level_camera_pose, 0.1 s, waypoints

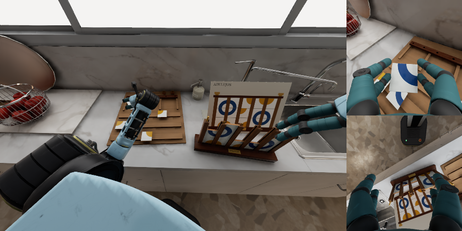R 306 225 117, 0 100 0, -85 0 52, 112, tips 19 -66 131, 19 66 131, -19 66 131, -19 -66 131. L -227 443 494, -58 57 59, 77 14 62, 51, tips 18 34 131, 19 -33 131, -19 -36 131, -19 36 131. Base. Head 32 49. Camera 1531, 0 75 66, 100 0 0
R577556279500600500415500552112t500500500i500500500m500500500r500500500 L443611374442557559577514562051t500500500i500500500m500500500r500500500 B500500500 E500500

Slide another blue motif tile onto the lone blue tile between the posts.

L461600363446540574584528546051m500511498r500490498 E498500
